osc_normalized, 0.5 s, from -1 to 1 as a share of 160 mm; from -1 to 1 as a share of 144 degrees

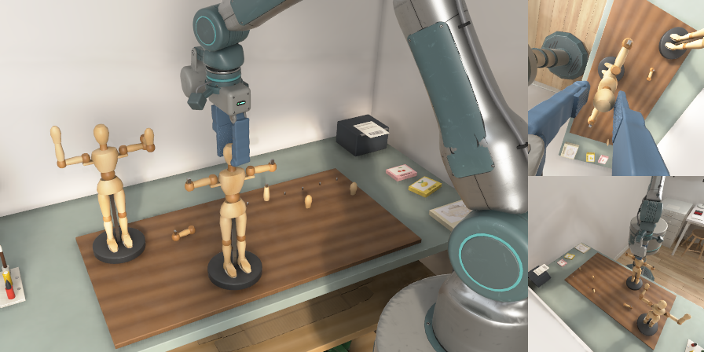R 495 304 310, 3 -1 -100, 94 34 2, 42. Camera -488 466 844, 83 -20 -51, -23 -97 0

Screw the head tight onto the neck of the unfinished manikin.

[-0.091, 0.060, -0.002, -0.002, 0.000, 0.410, 0.07]
